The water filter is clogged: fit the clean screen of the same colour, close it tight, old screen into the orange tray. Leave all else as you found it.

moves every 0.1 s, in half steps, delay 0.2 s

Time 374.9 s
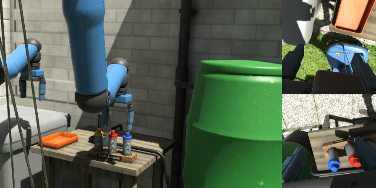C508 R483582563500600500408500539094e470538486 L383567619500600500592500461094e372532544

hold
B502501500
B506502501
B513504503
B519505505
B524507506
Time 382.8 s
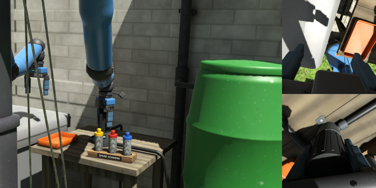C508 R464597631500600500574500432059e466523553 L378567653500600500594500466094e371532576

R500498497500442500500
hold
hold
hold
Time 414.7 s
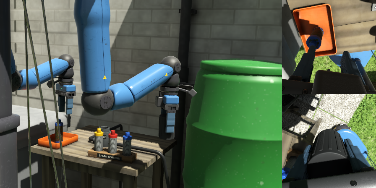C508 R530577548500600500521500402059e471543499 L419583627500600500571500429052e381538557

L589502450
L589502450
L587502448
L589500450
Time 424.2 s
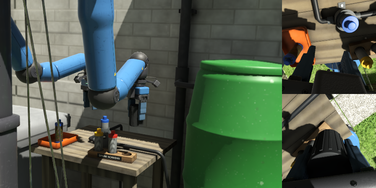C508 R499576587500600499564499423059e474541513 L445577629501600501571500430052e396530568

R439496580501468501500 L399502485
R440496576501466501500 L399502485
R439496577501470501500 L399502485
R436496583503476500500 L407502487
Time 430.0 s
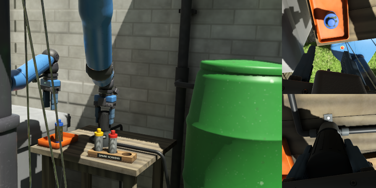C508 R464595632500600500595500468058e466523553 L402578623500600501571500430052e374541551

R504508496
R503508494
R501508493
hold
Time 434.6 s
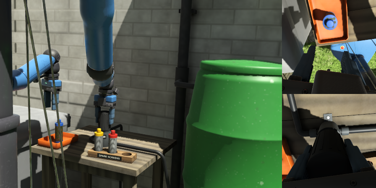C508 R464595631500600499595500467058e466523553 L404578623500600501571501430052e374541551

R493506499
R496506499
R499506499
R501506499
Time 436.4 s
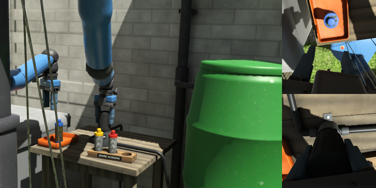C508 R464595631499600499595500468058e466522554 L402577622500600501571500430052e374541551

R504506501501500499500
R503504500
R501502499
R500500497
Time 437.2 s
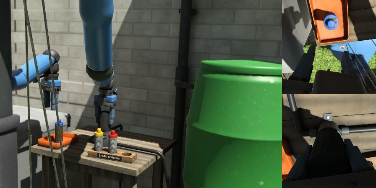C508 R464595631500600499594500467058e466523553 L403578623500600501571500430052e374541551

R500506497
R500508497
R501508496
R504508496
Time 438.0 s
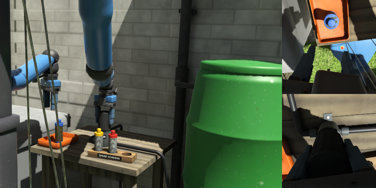C508 R464595631500600499595500467058e466523553 L402578623500600501571500430052e374541551

R514508489
hold
R511508491501502499500
R507510493
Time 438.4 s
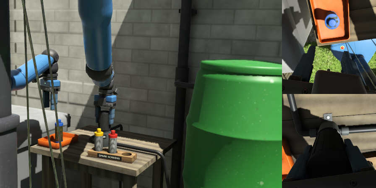C508 R464595631500600499595500468058e466523553 L402578623500600500571500430052e374541551

R504510496
R501510499
R500510500
R499508501500500500500
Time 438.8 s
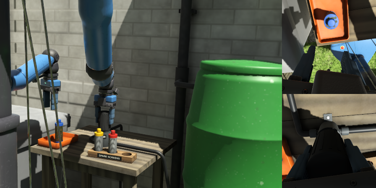C508 R464595631500600500594500467058e466523553 L403578623500600501571500430052e374541551

R499508501
R496508501
hold
R497506500
hold
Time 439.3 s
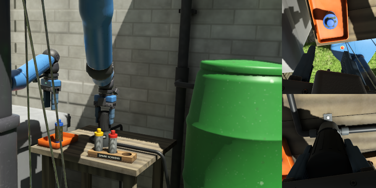C508 R464595631500600499594500467058e466522553 L403578622500600501571500430052e374541551

R496506499
hold
R496506496
R494506494
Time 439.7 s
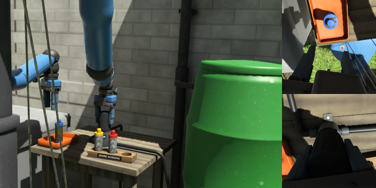C508 R464595631500600500594500467058e466523553 L403578623500600501571500430052e374541551

R493506493
R493506490
R491506486
R490508485
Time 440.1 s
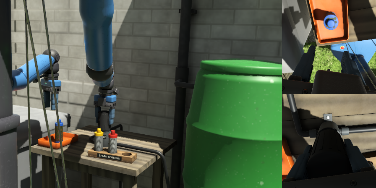C508 R464595631500600500594500467058e466523553 L403578623500600501571500430052e374541551

hold
R494508489500498500500
R496508493
R499508496
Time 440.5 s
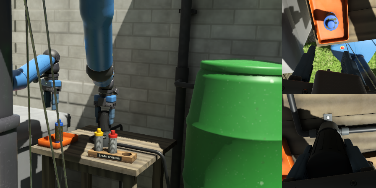C508 R464595631500600500594500467058e466524552 L403578623500600500571500430052e374541551

R500508500
R501508501
R503510503
R503508503500502500500
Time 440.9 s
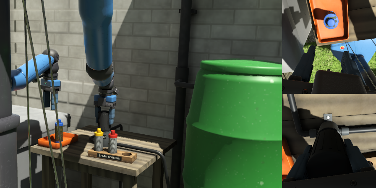C508 R464595631500600500595500467058e466523553 L403578622500600501571500430052e374541551

hold
R501508501
R501506501
hold
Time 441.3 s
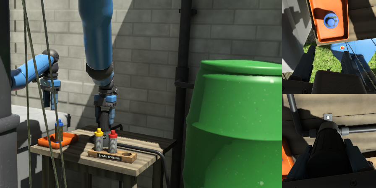C508 R464595631500600500594500467058e466522553 L402578622500600501571500430052e374541551

R499506501
R497506500
hold
R494506500
R492506500
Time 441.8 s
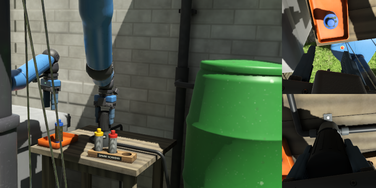C508 R464595631500600500594500467058e466523553 L403578623500600501571500430052e374541551

R489506500
R486506500
R483506500
hold
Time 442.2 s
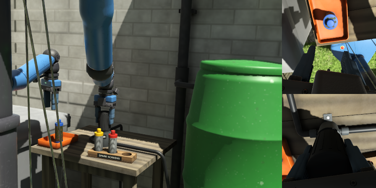C508 R464595631500600500594500466058e466523553 L403578623500600501571501430052e374541551

R487506502
R492506500
R496504499500498500500
R499504499
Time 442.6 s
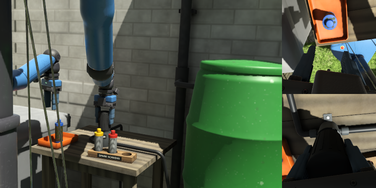C508 R464595631500600500594500466058e466523553 L404578623500600501571501430052e374541551

R501506499
R503506500
R504506499
R504506499500502500500
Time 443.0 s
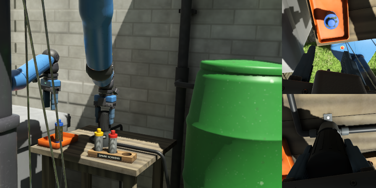C508 R464595631500600500594500467058e466523553 L402578623500600501571500430052e374541551

hold
hold
hold
R503508500
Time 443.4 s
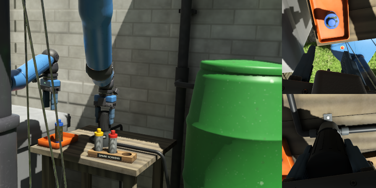C508 R464595631500600500594500467058e466523553 L402578623500600501571500430052e374541551

hold
R503506503
R503508506
hold
R501506507
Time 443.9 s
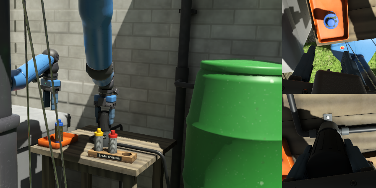C508 R464595631500600500594500466058e466523553 L403578623500600501571500430052e374541551

R502506510
hold
hold
hold
R502506510500546500500
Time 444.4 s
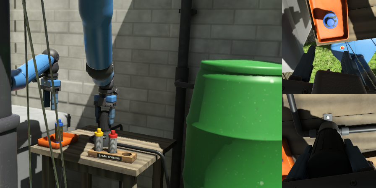C508 R464595631500600500594500466058e466522554 L403577622500600501571501430052e374541551

R502506510500592500500
R502506510500606500500
R502506510500606500500
R502506510499608499500
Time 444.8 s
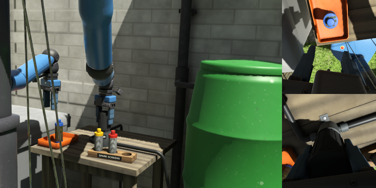C508 R464595631500600500577500437058e466522554 L403577622500600501571501430052e374541551

R502506510499608499500
R502506510499608499500
R502506510499608499500
R500506511499606499500
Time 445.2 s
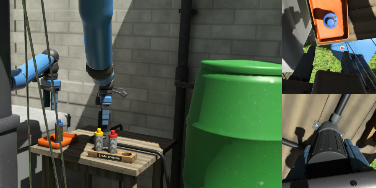C508 R464595631500600500508500400058e466522554 L403577622500600501571501430052e374541551

R500506511499606499500
R500506511499608499500
R502506510499608499500
R502506510499608499500
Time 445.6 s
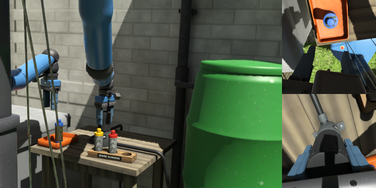C508 R464595631500600500433500426058e466522554 L403577622500600501571501430052e374541551

R500506511499608499500
R500506511499608499500
R500506511499608499500
R502506510499606499500
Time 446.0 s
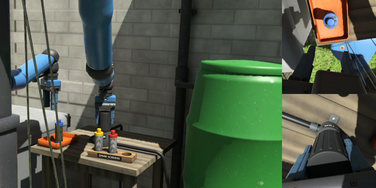C508 R464595631500600500400500498058e466522554 L403577622500600501571501430052e374541551

R502506510499606499500
R502506510499608499500
R502506510499608499500
R502506510499608499500
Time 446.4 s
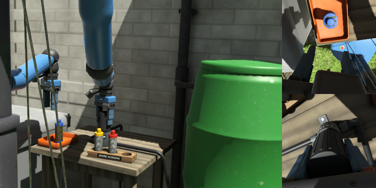C508 R464595631500600500423500564058e466522554 L403577622500600501571501430052e374541551

R500506511500608500500
R500506511499606499500
R502506510499606499500
R502506510500608500500
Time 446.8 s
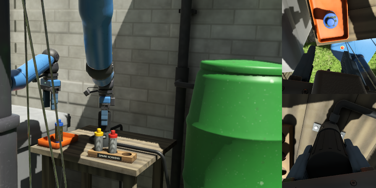C508 R464595631500600500504500600058e466522554 L403577622500600501571501430052e374541551

R502506510500608500500
R502506510499608499500
R502506510499600499510
R502506510500562500509
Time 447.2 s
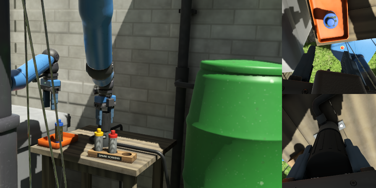C508 R464595631500600500568500573058e466522553 L403577622500600501571501430052e374541551

R502506510500522500500
hold
R500506508
hold
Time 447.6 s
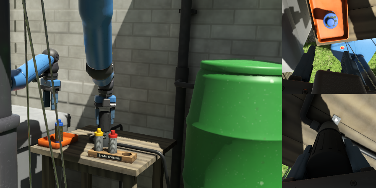C508 R464595632500600500597500524061e466522554 L403577622500600501571501430052e374541551

hold
hold
hold
hold
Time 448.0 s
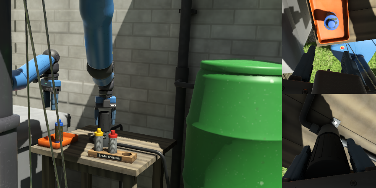C508 R464596633500600500597500524067e466521555 L403578623500600500571500430052e374541551

R500500494500484500500
R500500492500464500500
R500500492500436500500
R500498497500408500500
